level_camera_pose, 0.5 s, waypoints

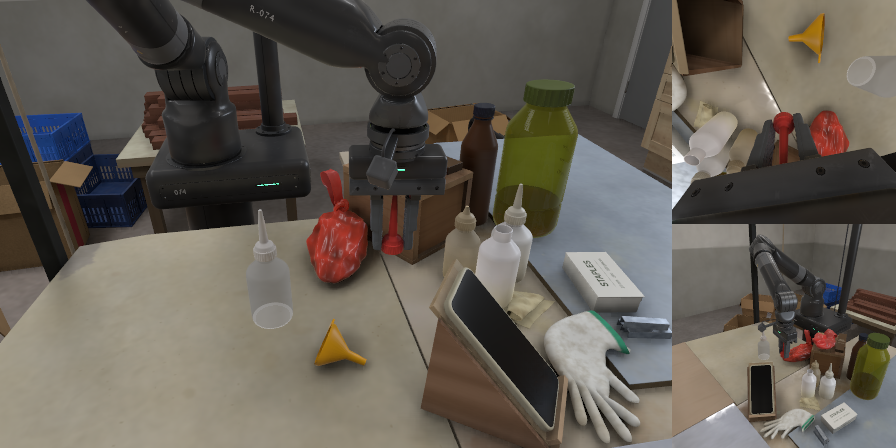R 64 316 516, -1 100 1, -100 -1 2, 28. Camera 435, -1 49 87, 100 3 0
R516579379499600501400499502028

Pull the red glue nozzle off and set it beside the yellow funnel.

R514602379499600501401499511000
